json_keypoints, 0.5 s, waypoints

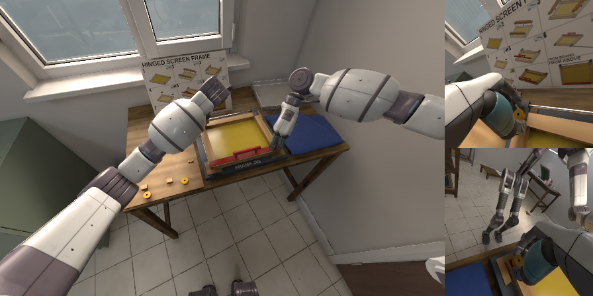R 589 -308 80, 0 1 -100, -74 67 1, 22, tips 22 38 153, 34 80 155, 9 80 155. L 768 16 78, 1 -2 -100, -70 -72 1, 24, tips 21 -34 153, 34 -79 154, 9 -78 154. Base. Head -8 54. Camera 187 -11 642, 59 -8 -81, -13 -99 0
{"right": {"points": [589.1, -309.8, 200.1, 605.0, -322.5, 79.9, 573.9, -294.2, 80.2], "thumb": [21.8, 37.6, 153.3], "index": [34.2, 80.1, 154.7], "middle": [9.1, 79.9, 154.6]}, "left": {"points": [767.9, 18.9, 198.0, 753.2, 0.7, 78.3, 783.8, 32.2, 77.8], "thumb": [20.9, -34.1, 153.0], "index": [33.7, -79.4, 154.3], "middle": [9.2, -77.5, 154.4]}, "base": [0.0, 0.0, 0.000], "head": [-0.134, 0.935]}

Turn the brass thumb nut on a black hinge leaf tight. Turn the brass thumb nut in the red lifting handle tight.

{"right": {"points": [588.9, -308.1, 201.2, 597.1, -316.4, 81.2, 579.3, -300.2, 81.3], "thumb": [22.9, 49.8, 149.8], "index": [32.6, 73.9, 152.7], "middle": [8.7, 73.0, 152.2]}, "left": {"points": [766.3, 16.4, 199.1, 759.0, 7.5, 79.1, 775.1, 24.1, 79.1], "thumb": [23.4, -56.3, 147.0], "index": [32.1, -70.1, 151.2], "middle": [8.1, -66.8, 150.1]}, "base": [-0.1, 0.1, 0.000], "head": [-0.133, 0.935]}
